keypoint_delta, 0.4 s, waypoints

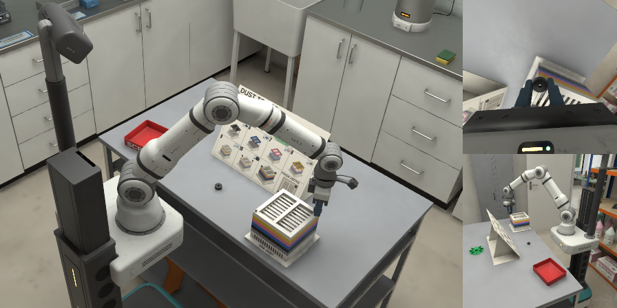R 353 1282 1249, 0 100 0, -23 0 -97, 27. Base. Camera 2283, 4 65 76, 100 -6 0

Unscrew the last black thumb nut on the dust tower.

R499500501466501480538500517 B500500500
